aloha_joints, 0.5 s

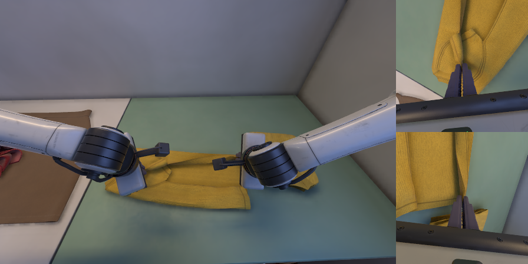R joints 111 26 -128 130 -133 70 30, 463 -121 833, 61 -3 -79, 79 -4 61, 3. L joints 102 45 -112 138 -117 85 33, 393 193 838, 39 14 -91, -80 -42 -42, 5. Torso joints 289. Base. Head 3 45. Camera 151 4 1261, 70 4 -71, 5 -100 0
[1.781, 0.778, -1.961, 2.400, -2.049, 1.475, 0.579, 0.04, 1.936, 0.451, -2.237, 2.266, -2.319, 1.226, 0.521, 0.03, 0.289, 0.000, 0.000, 0.000, 0.052, 0.787]

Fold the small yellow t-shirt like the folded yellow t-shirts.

[1.789, 0.798, -1.932, 2.365, -1.952, 1.448, 0.516, 0.10, 1.954, 0.467, -2.216, 2.260, -2.220, 1.192, 0.460, 0.14, 0.290, 0.000, 0.000, 0.000, 0.053, 0.788]
